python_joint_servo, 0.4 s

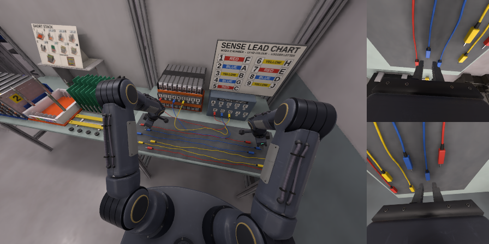R joints -11 48 -29 92 -42 43 113, 511 -376 53, 1 -48 -88, 100 1 0, 22. L joints -3 46 -15 93 -54 50 122, 509 366 52, 0 49 -87, -100 0 -1, 22. Torso joints 531. Base. Camera 49 16 718, 63 13 -77, 20 -98 0
right.servo_j([-0.188, 0.841, -0.499, 1.604, -0.727, 0.757, 1.964])
right.gripper.move(0.022)
left.servo_j([-0.054, 0.801, -0.259, 1.616, -0.937, 0.870, 2.133])
left.gripper.move(0.022)
torso.move(0.531)
base.move(0.000, 0.000, 0.000)

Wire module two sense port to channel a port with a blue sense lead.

right.servo_j([-0.151, 0.920, -0.488, 1.584, -0.747, 0.712, 2.013])
left.servo_j([-0.040, 0.878, -0.275, 1.605, -0.962, 0.811, 2.185])
